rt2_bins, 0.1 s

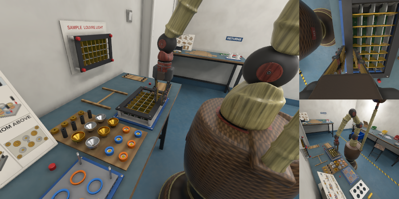R 387 -32 62, 0 0 -100, 99 16 0, 25. Base. Camera 149 530 412, 41 -76 -50, -86 -50 7

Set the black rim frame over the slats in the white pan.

0 128 128 128 128 128 128 254 128 128 128
